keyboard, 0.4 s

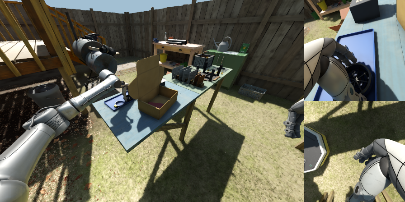R 519 274 198, -15 59 -79, -3 80 60, 104, tips 9 -10 133, 25 112 135, 7 113 135, -11 113 131. L -177 435 661, 20 98 -6, -29 0 -96, 76, tips 11 -4 134, 25 -97 136, 6 -96 136, -11 -96 131. Base. Head 0 36. Camera 459, 0 58 81, 100 0 0

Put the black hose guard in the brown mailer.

L> r6 x4 thumb -1 -2 0 index 0 1 0 middle 1 0 0 ring 0 3 0
